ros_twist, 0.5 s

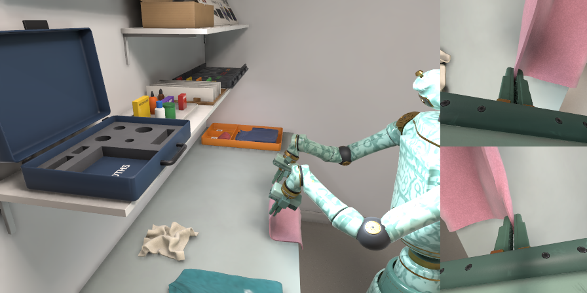R 616 -143 923, 43 17 -89, 90 -1 43, 4. L 614 91 917, 41 -19 -89, -91 1 -41, 3. Base. Camera 611 1116 1606, 19 -91 -38, -98 -20 0

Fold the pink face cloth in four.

right_twist: {linear: {x: -0.063, y: 0.001, z: -0.013}, angular: {x: 0.00, y: -0.26, z: 0.01}}
right_gripper: {position: 0.004}
left_twist: {linear: {x: -0.064, y: 0.001, z: -0.013}, angular: {x: 0.00, y: -0.26, z: 0.00}}
left_gripper: {position: 0.003}
cmd_vel: {linear: {x: 0.000, y: 0.000}, angular: {z: 0.000}}
